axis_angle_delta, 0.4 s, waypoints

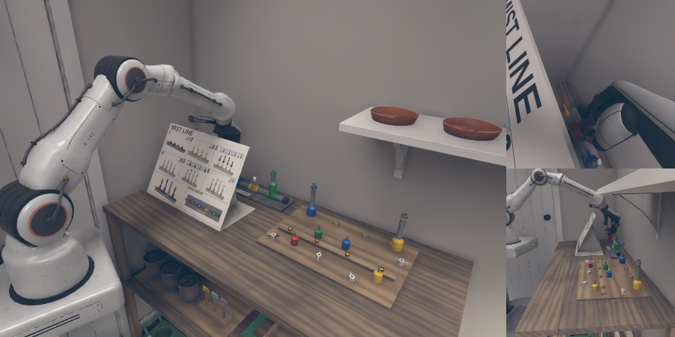R 723 376 114, 0 0 -100, 60 80 0, 22, tips 21 44 177, 34 88 178, 9 88 178, -14 57 94, -30 55 84. Base. Camera 110 -727 639, 52 74 -41, 82 -57 2

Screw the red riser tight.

position: 0.0 0.0 0.0; rotation: 0.01 0.13 -0.99 1.3; gripper: 1.2; thumb: 0.0 0.5 0.0; index: 0.0 -0.6 0.0; middle: 0.0 -0.5 0.0; ring: 0.0 0.0 0.0; little: 0.0 0.0 0.0
base: 0.0 0.0 0.0
